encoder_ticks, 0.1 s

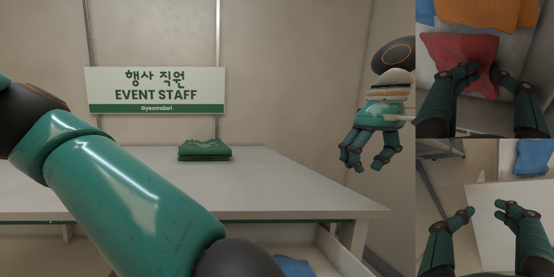R joints 79 85 -55 97 90 -84 -58, 520 -386 908, 10 0 -99, 1 100 0, 35, tips 0 -27 146, 12 25 147, -12 25 147. L joints 91 22 -103 111 -128 73 -60, 304 -23 667, 15 -1 -99, -99 0 -15, 19, tips 0 19 145, 12 -17 146, -12 -17 146. Torso joints 427. Base. Head 0 9. Camera 195 0 1021, 99 0 -15, 0 -100 0
2943,3016,1423,3154,3076,1093,1394,35,0,-27,146,12,25,147,-12,25,147,3085,2296,881,3312,595,2882,1361,19,0,19,145,12,-17,146,-12,-17,146,427,0,0,2048,2048,2146

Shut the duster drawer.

2943,3016,1423,3154,3076,1093,1394,35,0,-26,146,12,25,147,-12,25,147,3089,2300,887,3314,610,2879,1352,26,0,22,145,12,-21,146,-12,-21,146,427,0,0,2048,2046,2146
